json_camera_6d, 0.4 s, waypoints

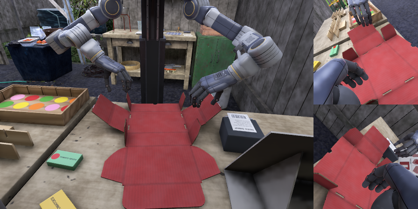R -159 -66 738, 4 92 38, 100 -4 -2, 54, tips 15 11 124, 21 79 125, 4 83 125, -12 85 122, -27 81 109. L 173 -13 652, -10 74 66, 99 9 5, 56, tips 15 -15 124, 21 -86 126, 4 -85 125, -13 -86 122, -27 -78 109. Base. Camera 445, 2 -87 -49
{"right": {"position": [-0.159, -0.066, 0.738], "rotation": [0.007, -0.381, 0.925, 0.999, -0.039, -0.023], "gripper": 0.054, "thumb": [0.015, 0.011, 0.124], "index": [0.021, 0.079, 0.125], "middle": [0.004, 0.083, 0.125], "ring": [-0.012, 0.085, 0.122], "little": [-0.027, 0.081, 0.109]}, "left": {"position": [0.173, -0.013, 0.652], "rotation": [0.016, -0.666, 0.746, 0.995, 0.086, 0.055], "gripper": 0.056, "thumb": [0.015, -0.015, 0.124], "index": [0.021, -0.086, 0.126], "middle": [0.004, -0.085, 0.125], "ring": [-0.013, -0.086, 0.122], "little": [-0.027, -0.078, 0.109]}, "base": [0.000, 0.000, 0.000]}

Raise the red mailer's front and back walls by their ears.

{"right": {"position": [-0.138, -0.064, 0.797], "rotation": [-0.038, -0.211, 0.977, 0.998, -0.053, 0.027], "gripper": 0.025, "thumb": [0.015, 0.027, 0.124], "index": [0.021, 0.067, 0.125], "middle": [0.004, 0.065, 0.125], "ring": [-0.012, 0.066, 0.122], "little": [-0.027, 0.068, 0.109]}, "left": {"position": [0.149, 0.028, 0.647], "rotation": [0.017, -0.666, 0.745, 0.995, 0.082, 0.051], "gripper": 0.025, "thumb": [0.015, -0.029, 0.124], "index": [0.021, -0.067, 0.125], "middle": [0.004, -0.065, 0.125], "ring": [-0.013, -0.066, 0.122], "little": [-0.028, -0.067, 0.109]}, "base": [0.000, 0.000, 0.000]}
